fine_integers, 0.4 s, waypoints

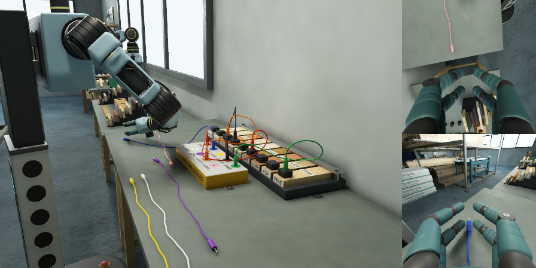R 300 117 60, -40 88 -26, 91 41 0, 14, tips 19 -15 131, 19 15 131, -19 15 131, -19 -15 131. L 444 365 227, -4 -8 -100, -91 42 0, 14, tips 19 15 131, 19 -15 131, -19 -15 131, -19 15 131. Base. Camera -209 -1222 419, 53 81 -27, 83 -55 -2
29978,11747,6040,-10402,-16020,-7936,1390,1859,-1530,13094,1857,1480,13120,-1857,1528,13119,-1857,-1497,13102,44361,36485,22750,16481,-25872,719,1356,1856,1488,13149,1857,-1488,13106,-1857,-1542,13092,-1857,1488,13105,0,0,0

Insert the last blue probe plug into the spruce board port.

30035,11723,4802,-10339,-16052,-7862,1408,1859,-1490,13160,1857,1503,13128,-1857,1582,13113,-1857,-1557,13120,44367,36480,22750,16480,-25870,718,1350,1856,1499,13153,1857,-1541,13135,-1857,-1532,13097,-1857,1541,13100,-6,-3,-1
